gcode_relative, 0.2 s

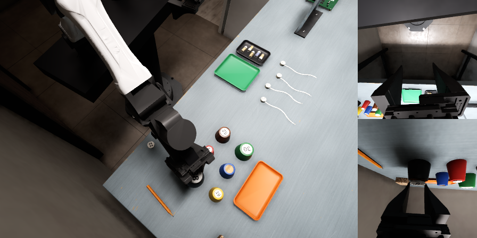R 583 -472 58, 73 -25 -63, 32 95 0, 37. L 265 -10 107, 3 -2 -100, 2 100 -2, 75. Camera 605 -557 611, -23 33 -92, 86 52 -3

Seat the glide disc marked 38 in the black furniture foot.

T1 G91 G1 X-0.3 Y0.9 Z-3.6 A0.0 B0.0 C0.0 S33.1
